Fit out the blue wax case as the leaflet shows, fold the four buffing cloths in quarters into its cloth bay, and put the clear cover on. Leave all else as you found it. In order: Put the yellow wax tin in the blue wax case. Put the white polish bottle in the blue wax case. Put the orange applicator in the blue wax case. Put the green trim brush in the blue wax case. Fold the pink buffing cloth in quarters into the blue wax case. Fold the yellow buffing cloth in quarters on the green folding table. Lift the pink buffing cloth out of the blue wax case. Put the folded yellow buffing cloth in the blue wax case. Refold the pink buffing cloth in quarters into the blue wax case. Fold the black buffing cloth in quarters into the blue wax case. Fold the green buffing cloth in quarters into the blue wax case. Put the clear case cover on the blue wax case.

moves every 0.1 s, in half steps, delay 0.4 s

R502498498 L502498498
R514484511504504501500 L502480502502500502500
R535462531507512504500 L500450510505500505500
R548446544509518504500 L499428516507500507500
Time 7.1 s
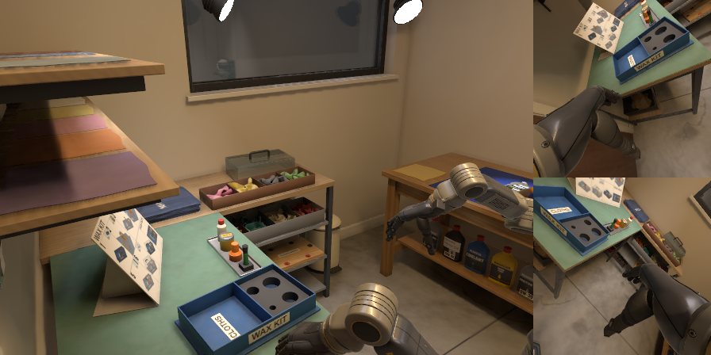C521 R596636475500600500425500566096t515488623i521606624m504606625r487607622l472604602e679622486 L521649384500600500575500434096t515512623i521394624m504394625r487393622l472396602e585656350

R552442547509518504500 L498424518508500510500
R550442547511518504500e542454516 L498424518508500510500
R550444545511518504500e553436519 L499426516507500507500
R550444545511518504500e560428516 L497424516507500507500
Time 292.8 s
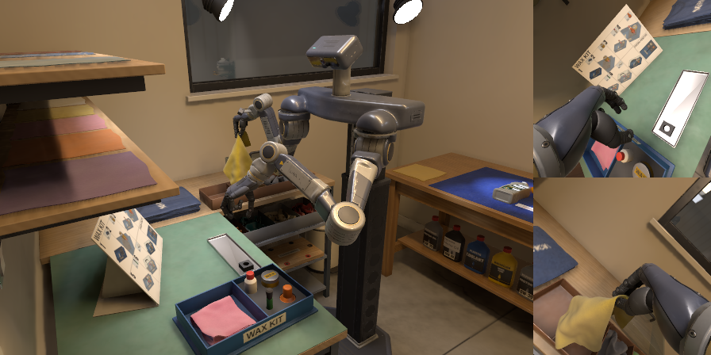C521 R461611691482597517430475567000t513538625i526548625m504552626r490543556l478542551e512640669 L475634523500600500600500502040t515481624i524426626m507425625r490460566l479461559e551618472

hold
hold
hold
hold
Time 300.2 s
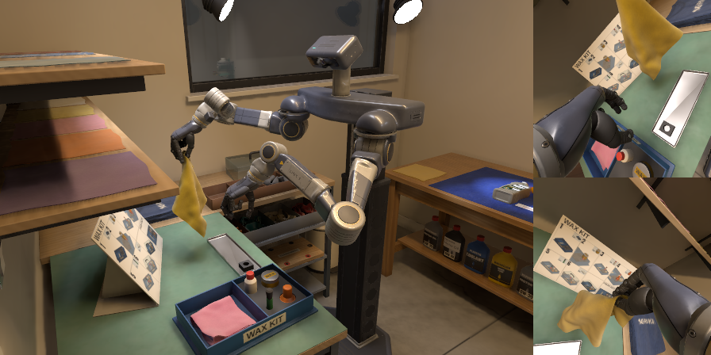C521 R424599561490599498402490481000t514538625i526548625m504551626r490543556l478542551e454574643 L475634523500600500600500502040t515481624i524426626m507425625r490460566l479461559e551617472

hold
hold
hold
hold
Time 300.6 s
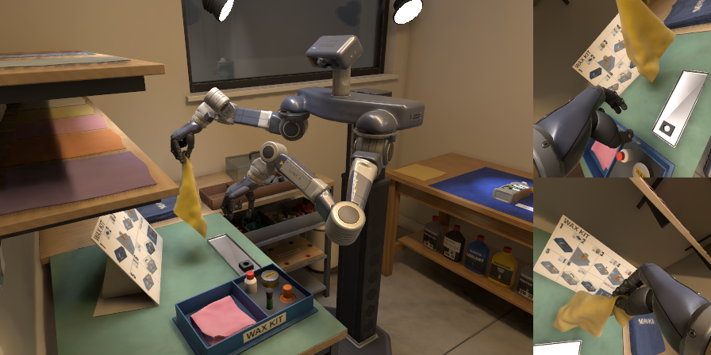C521 R424599561490599498402490481000t514538625i526548625m504551626r490543556l478542551e454574643 L475634523500600500600500502040t515481624i524426626m507425625r490460566l479461559e551617472

hold
hold
hold
hold
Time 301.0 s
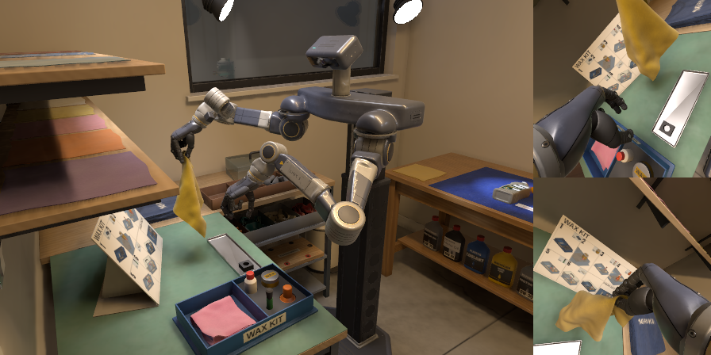C521 R424599561490599498402490481000t514538625i526548625m504551626r490543556l478542551e454574643 L475634523500600500600500502040t515481624i524426626m507425625r490460566l479461559e551617472

hold
hold
hold
hold
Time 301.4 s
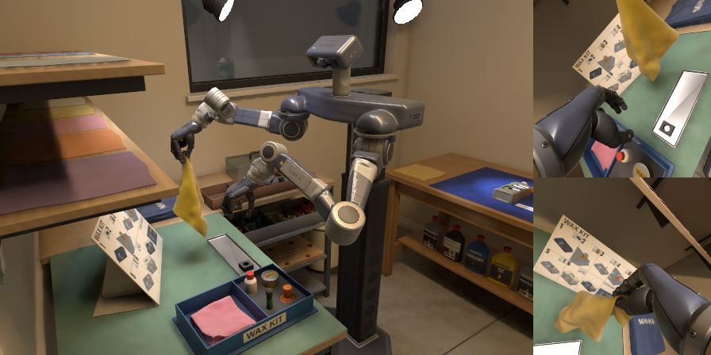C521 R424599561490599498402490481000t514538625i526548625m504551626r490543556l478542551e454574643 L475634523500600500600500502040t515481624i524426626m507425625r490460566l479461559e551617472

hold
hold
hold
hold
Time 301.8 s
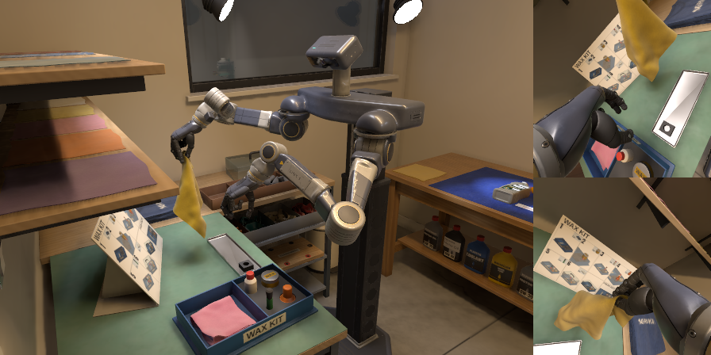C521 R424599561490599498402490481000t514538625i526548625m504551626r490543556l478542551e454574643 L475634523500600500600500502040t515481624i524426626m507425625r490460566l479461559e551617472

hold
hold
hold
hold
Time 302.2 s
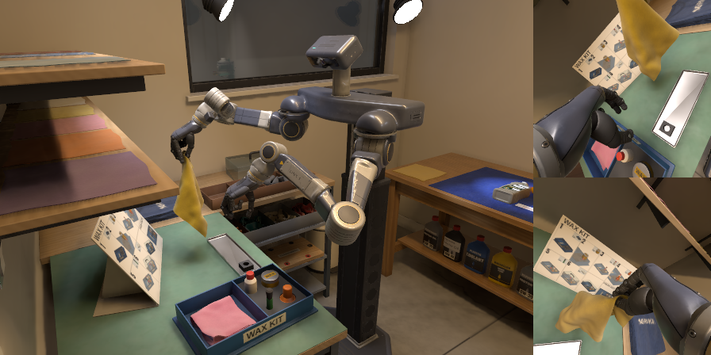C521 R424599561490599498402490481000t514538625i526548625m504551626r490543556l478542551e454574643 L475634523500600500600500502040t515481624i524426626m507425625r490460566l479461559e551617472

hold
hold
hold
hold
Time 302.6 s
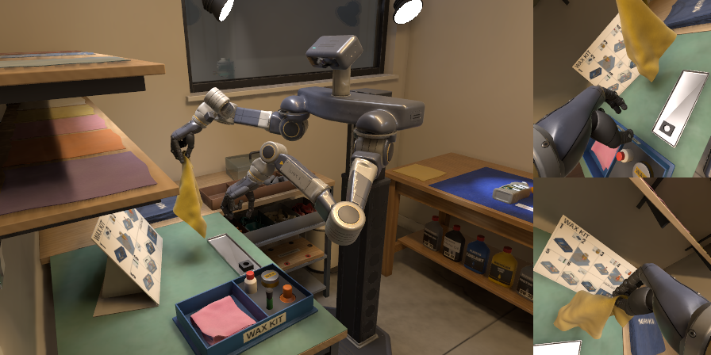C521 R424599561490599498402490481000t514538625i526548625m504551626r490543556l478542551e454574643 L475634523500600500600500502040t515481624i524426626m507425625r490460566l479461559e551617472

hold
hold
hold
hold
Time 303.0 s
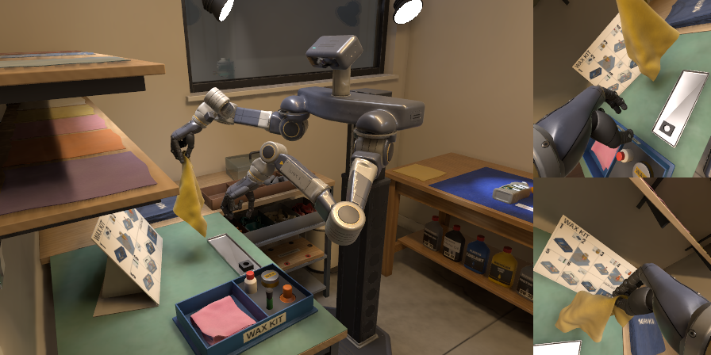C521 R424599561490599498402490481000t514538625i526548625m504551626r490543556l478542551e454574643 L475634523500600500600500502040t515481624i524426626m507425625r490460566l479461559e551617472

hold
hold
hold
hold
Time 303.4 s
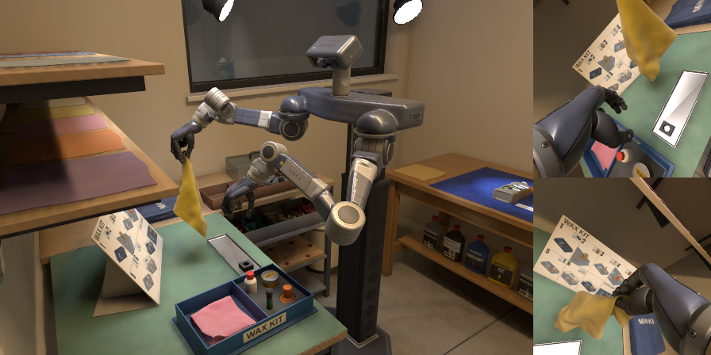C521 R424599561490599498402490481000t514538625i526548625m504551626r490543556l478542551e454574643 L475634523500600500600500502040t515481624i524426626m507425625r490460566l479461559e551617472

hold
hold
Le497506505
L502498500e494526519
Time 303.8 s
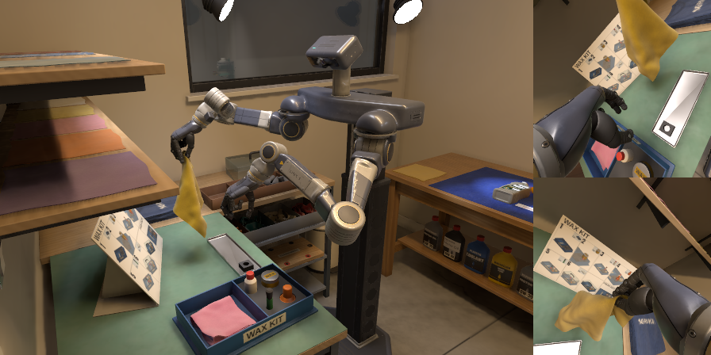C521 R424599561490599498402490481000t514538625i526548625m504551626r490543556l478542551e454574643 L475634523500600500600500502040t515481624i524426626m507425625r490460566l479461559e551617472

Le491544533
Le490548539
Lt500502500i500498500m500498500e490544539
R502496500500496500500 L502500502504498501500
R504494499500492500500 L502502502510496502500
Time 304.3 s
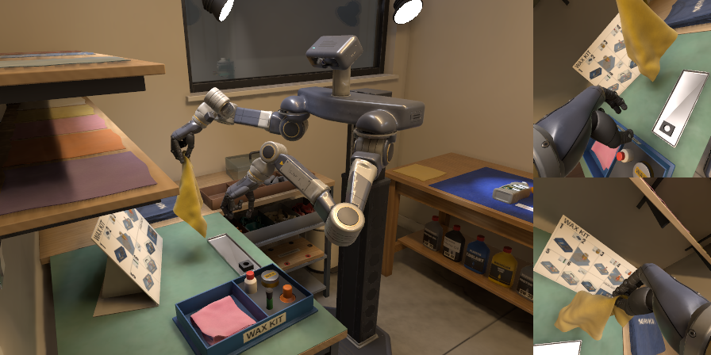C521 R424598561490599498402490481000t514538625i526548625m504551626r490543556l478542551e454574643 L475634523500600500600500502040t515481624i524426626m507425625r490460566l479461559e550622475

R505492497500490500500 L499502504517492505500
R505490495500488500500 L499504506525490507500
R505488495500486500500 L496504507527490507500
R505486495500484500500 L496504507527490507500
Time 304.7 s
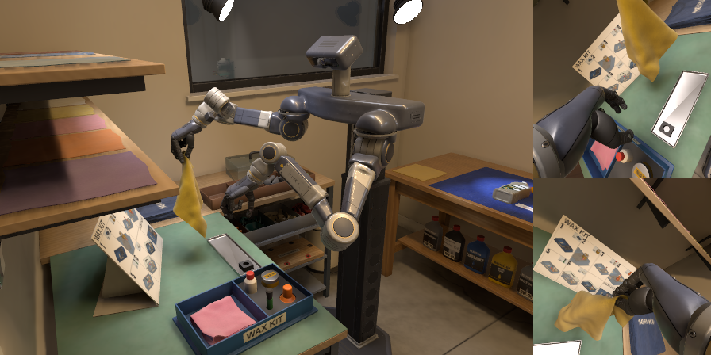C521 R424598561490599498403490479000t514538625i526548625m504551626r490543556l478542551e454574643 L475634523499600502600501503043t515482624i524424626m507424625r490460566l479461559e550629481

R505486495500482500500 L498504508527488507500
R505486493500482500500 L498504508527488509500
R507486493498482500500 L496506507527490509500
R505484493498482500500e502498502 L496506507527490507500
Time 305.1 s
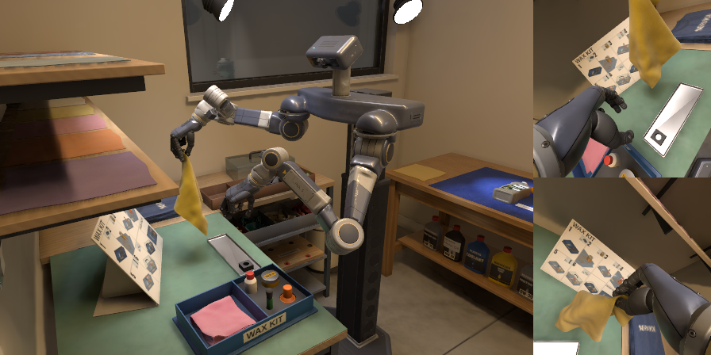C521 R424596560490599498405490469000t514538625i526548625m504551626r490543556l478542551e455575644 L474635525494598520599504511044t515482624i524424626m507423625r490460566l479461559e555636484

R505486495500482500500 L498506508527488507500
R505484495500482502500 L498506508527488507500
R505486493500482500500 L498506508529490508500
R505486493500482500500 L496506507527490507500
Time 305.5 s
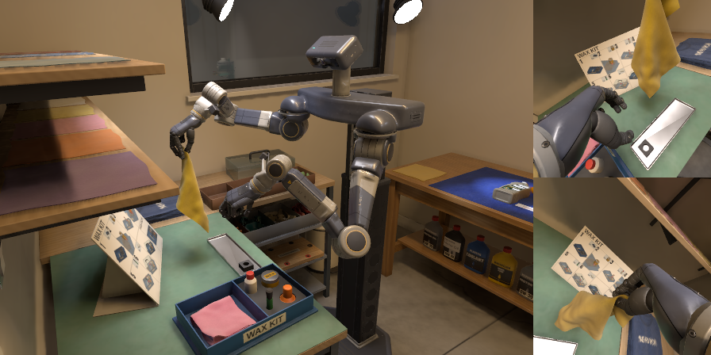C521 R425593558491600496411490455000t514538625i526548625m504551626r490543556l478542551e455575645 L472636528485590541598507521044t515482624i524424626m507423625r490460566l479461559e561643490

R505486493500482500500 L496508507527488509500
R505486495500482500500 L498508510527488509500
R507486493500482500500 L498508510527490507500
R505484493500482500500 L498508508527490507500
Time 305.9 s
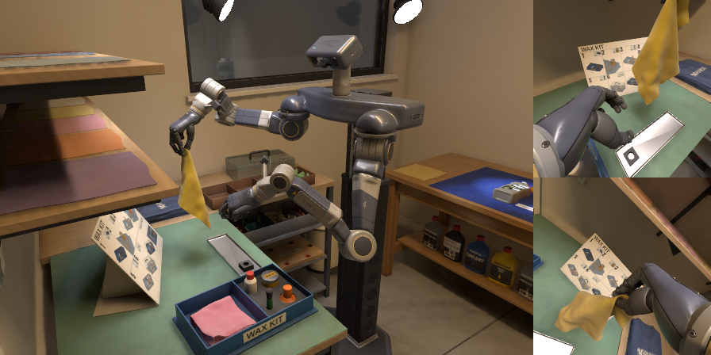C521 R425590557492600495418490443000t514538625i526548625m504551626r490543556l478542551e455576646 L471637530476579557595507530044t515482624i524424626m507423625r490460566l479461559e567650498

R505486493500482500500 L498508508527488507500
R505486493500482500500 L498506510527488507500
R505486495500482500500e499498496 L498506510527490507500
R505486493498482500500e499498496 L498508510527490507500
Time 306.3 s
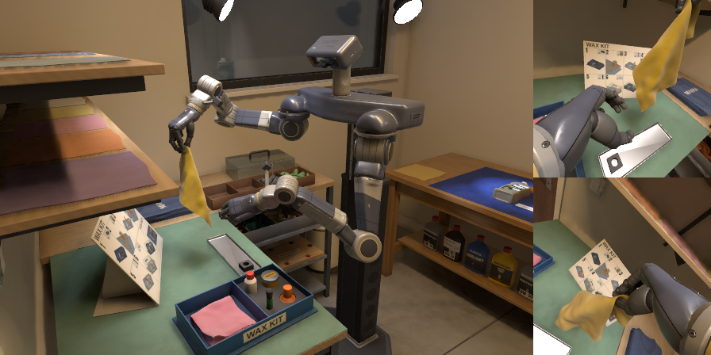C521 R426588556492600494425490434000t514538625i526548625m504551626r490543556l478542551e455577645 L469638532468566568592505538044t515482624i524424626m507423625r490460566l479461559e574655507

R505486493498482500500 L498508510527490509500
R505486493500482502500 L498508510527488509500
R505486493500482502500 L498508512527488507500
R507484493500482500500 L498508512527490507500
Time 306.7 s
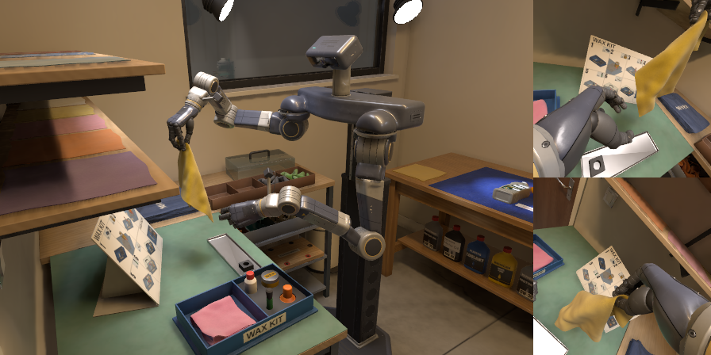C521 R427585554494600493435491425000t514538625i526549625m504551626r490543556l478542551e454577644 L468639534459549577588502547044t515482624i524424626m507423625r490460566l479461559e579658518

R507486493500482500500 L498508512527490507500
R505486493500482500500 L498508510527488507500
R505486495500482500500 L498508512527490507500
R505484493500482500500 L497508514527490507500
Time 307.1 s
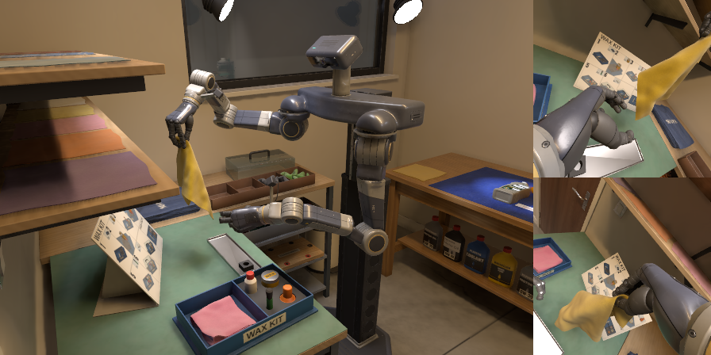C521 R427582553494599492446490416000t514538625i526549625m504551626r490543556l478542551e454578642 L467641537450530581584496554044t515482624i524424626m507423625r490460566l479461559e584660528

R505484493500482500500 L497508514527490509500
R505486493500482500500 L498508512527490507500
R505486493500482500500 L498508512527488507500
R507486493500482500500 L497508514527488507500
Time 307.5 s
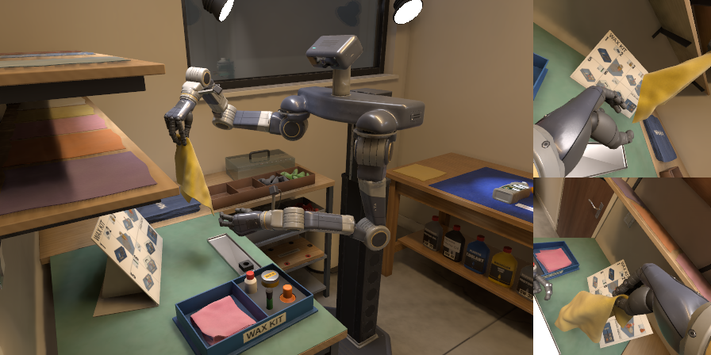C521 R428579551496599491458490410000t514538625i526549625m504551626r490543556l478542551e453578640 L465642539442510581580489559044t515482624i524424626m507423625r490460566l479461559e588659536

R507486493500482500500 L497508514529490508500
R505486493500482500500e497490483 L497508514529490510500
R505486493500482500500e497488483 L497508514527488509500
R505486493500482500500e499490485 L498508512527488507500
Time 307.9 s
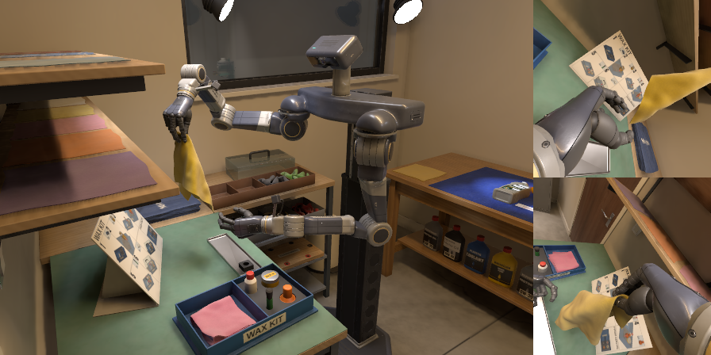C521 R428576550497600490471490405000t514539625i526549625m504550626r490543556l478542551e452577636 L464643542435490576576482562044t515482624i524424626m507423625r490460566l479461559e591659541

R505484493500482500500e499492484 L497508514527490505500
R505486493500482500500 L497508514527490507500
R505486493500484500500 L497508514527488507500
R505488495500488500500 L497506514527488507500
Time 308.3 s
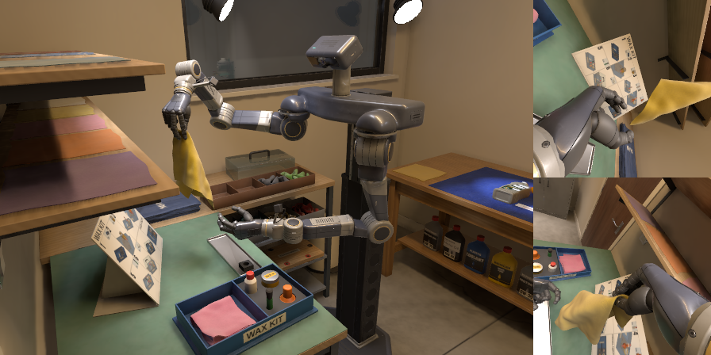C521 R429574548499600490484490402000t514539625i526549625m504550626r490543556l478542551e452575633 L462644545431471566572473564044t515482624i524424626m507423625r490460566l479461559e593658544

R505492497500490502500 L498502512523492509500
R505492495500490502500 L498500508515494505500
L501500504508496502500e493492515
hold
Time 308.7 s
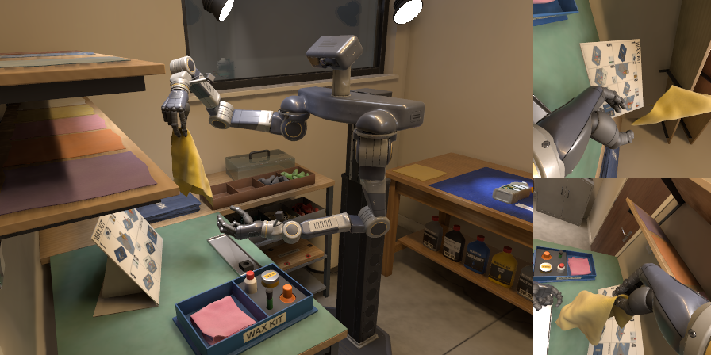C521 R430571547500600490497490401000t514539625i526549625m504550626r490543556l478542551e451573629 L461646547427454551568462563044t515482624i524424626m507423625r490460566l479461559e591655557

hold
hold
hold
R504498501
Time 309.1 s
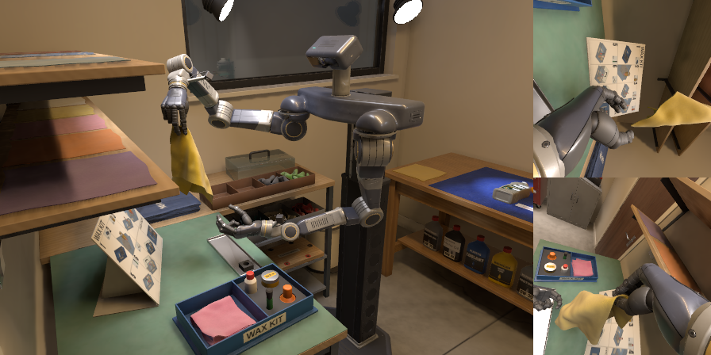C521 R430570546500599490502490401000t514539625i526549625m504550626r490543556l478542551e451573628 L460646549427448545567459562044t515482624i524424626m507423625r490460566l479461559e589653562

hold
hold
hold
hold
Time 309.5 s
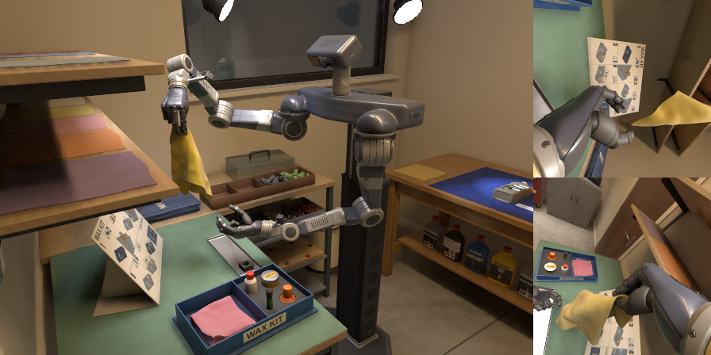C521 R430570546500599490502490401000t514539625i526549625m504550626r490543556l478542551e451573628 L460646549427449545567459562044t515482624i524424626m507423625r490460566l479461559e589653562

hold
hold
hold
hold
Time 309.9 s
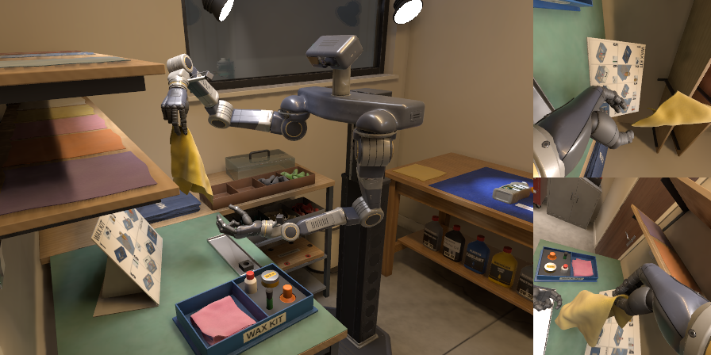C521 R430570546500599490502490401000t514539625i526549625m504550626r490543556l478542551e451573628 L460646549427449545567459562044t515482624i524424626m507423625r490460566l479461559e589653562

hold
hold
hold
hold
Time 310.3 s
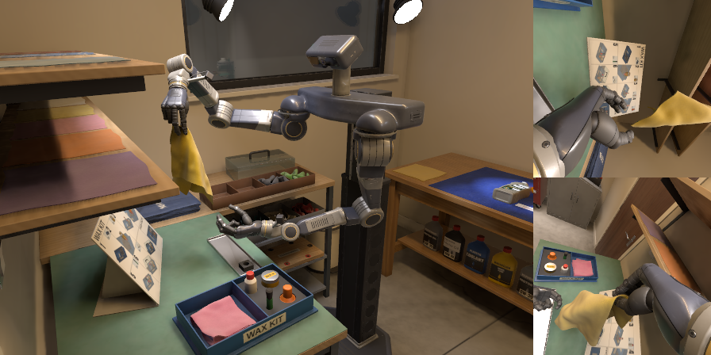C521 R430570546500599490502490401000t514539625i526549625m504550626r490543556l478542551e451573628 L460646549427449545567459562044t515482624i524424626m507423625r490460566l479461559e589653562

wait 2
L496496501
L489494506
L482492507
L478488510
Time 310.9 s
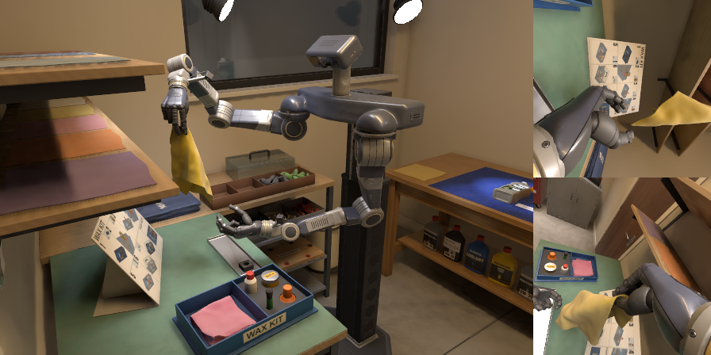C521 R430570546500599490502490401000t514539625i526549625m504550626r490543556l478542551e451573628 L460646549427449545567459562044t515482624i524424626m507423625r490460566l479461559e589653562

L473486513
L473484513
L477484514
L479484514
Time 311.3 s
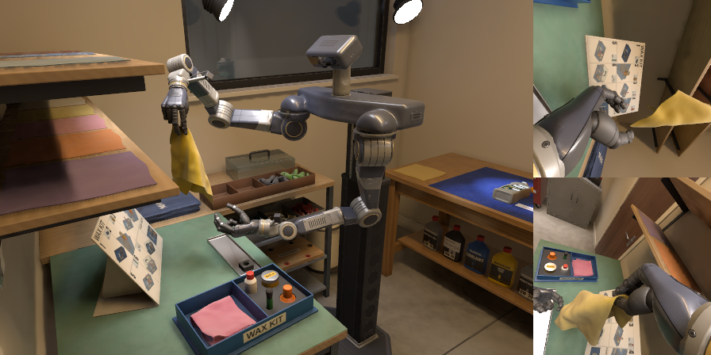C521 R430570546500599490502490401000t514539625i526549625m504550626r490543556l478542551e451573628 L457645550427448545567459562044t515482624i524424626m507423625r490460566l479461559e585653563

L479482514
L479484512
L486486511
L493490507
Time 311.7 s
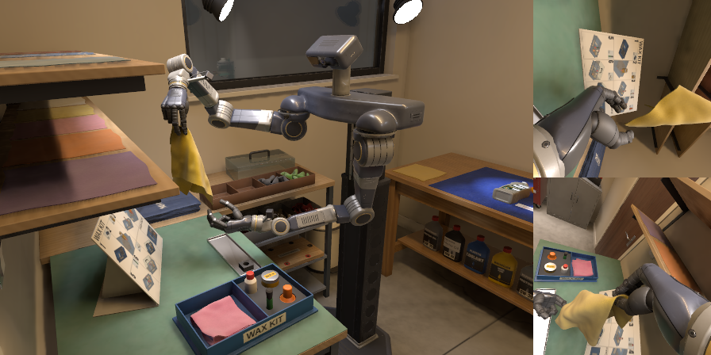C521 R430570546500599490502490401000t514539625i526549625m504550626r490543556l478542551e451573628 L450642553427448545567459562044t515482624i524424626m507423625r490460566l479461559e580652565

L497494504
hold
hold
hold
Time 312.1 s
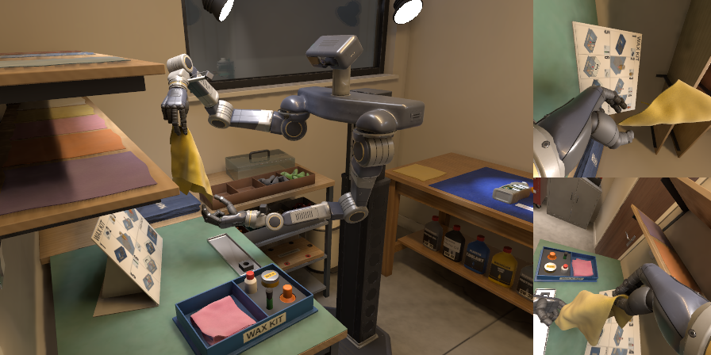C521 R430570546500599490502490401000t514539625i526549625m504550626r490543556l478542551e451573628 L446639556427448545567459562044t515482624i524424626m507423625r490460566l479461559e576651567

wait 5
Lt500495500i500506500m500505500
hold
Lt500495500i500506500
Lt500496500i500506500m500504500
Lt500496500i500506500m500504500
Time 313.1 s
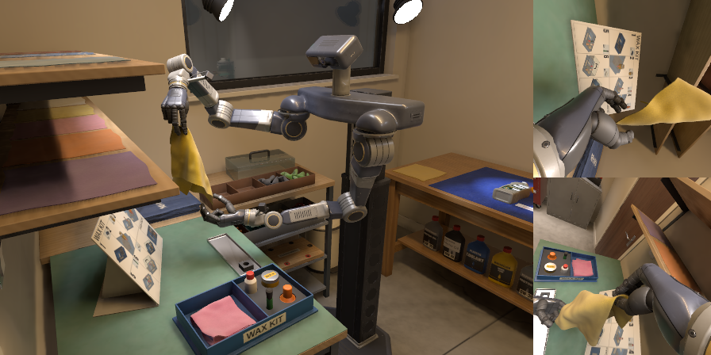C521 R430570546500599490502490401000t514539625i526549625m504550626r490543556l478542551e451573628 L445638556427449545567459562042t515482624i524425626m507424625r490460566l479461559e576651567

Lt500496500i500506500m500504500
Lt500496500i500506500m500504500
Lt500496500i500506500m500504500
Lt500496500i500506499m500504500
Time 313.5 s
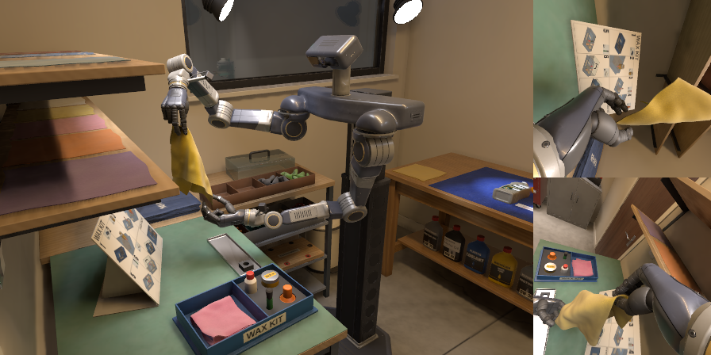C521 R430570546500599490502490401000t514539625i526549625m504550626r490543556l478542551e451573628 L445638556427449545567459562029t515476624i524433626m507430625r490460566l479461559e576651567

Lt500495500i500507499m500505500
Lt500496500i500506500m500504500
Lt500495500m500505500
Lt500495500i499505500m500505500
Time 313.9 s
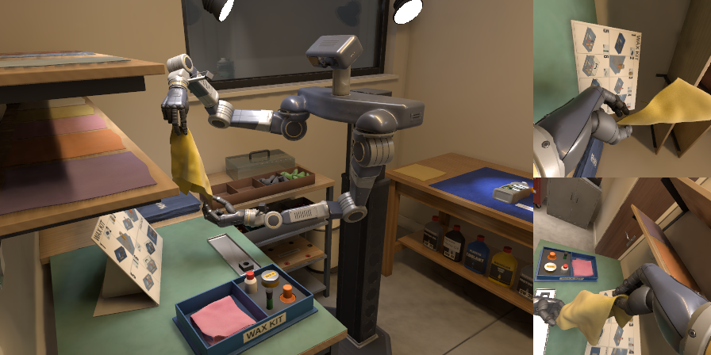C521 R430570546500599490502490401000t514539625i526549625m504550626r490543556l478542551e451573628 L445638556427449545567459562017t515470624i524442625m507436625r490460566l479461559e576651567

Lt500495500m500505500
Lt500495500m500505500
Lt500495500i500505499m500505500
Lt500494500m500505500
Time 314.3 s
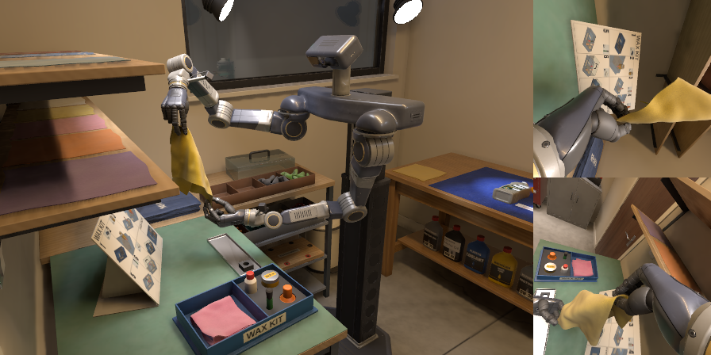C521 R430570546500599490502490401000t514539625i526549625m504550626r490543556l478542551e451573628 L445638556427449545567459562005t515465625i524448626m507442625r490460566l479461559e576651567

Lt499493500m500505500
Lt500496499m500506500
Lt500494498i499503499m499503499
Lt501485495i497507497m499506496r500500499l500500499
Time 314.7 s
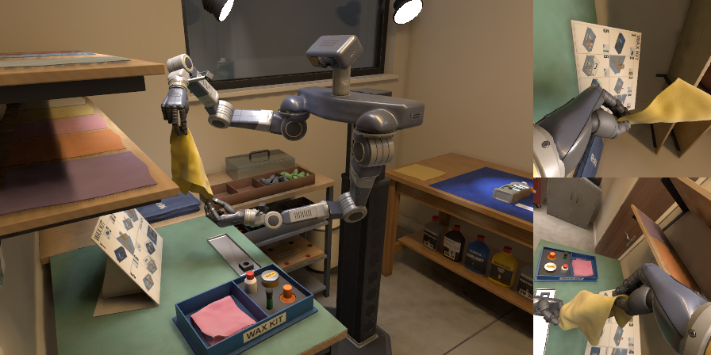C521 R430570546500599490502490401000t514539625i526549625m504550626r490543556l478542551e451573628 L445638556427449545567459562001t515463626i525449626m507446626r490460566l479461559e576651567

Lt502477492i496510496m499508495r500500497l500500497
Lt503471489i496513495m499511494l501500497
Lr500500497
Lr500500497l501499498
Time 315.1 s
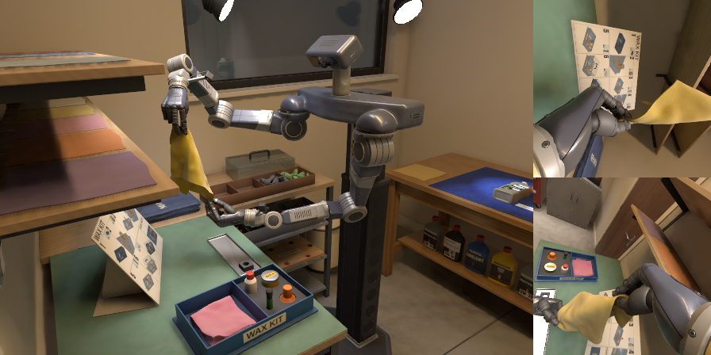C521 R430570546500599490502490401000t514539625i526549625m504550626r490543556l478542551e451573628 L445638556427449545567459562000t514464626i524451625m506449626r490460566l479461559e576651567

Li494509496l501499498
Lr500500497l500500498
Li494510496r500500497l500500498
Ll500500498
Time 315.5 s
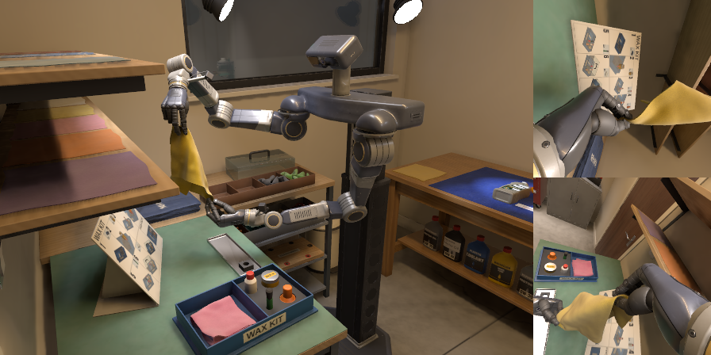C521 R430570546500599490502490401000t514539625i526549625m504550626r490543556l478542551e451573628 L445638556427449545567459562000t514461626i526453625m507449625r490460562l479461556e576651567

Lr500499498l500499498
hold
Lr499499499l500499499
Lr499499499l500499499
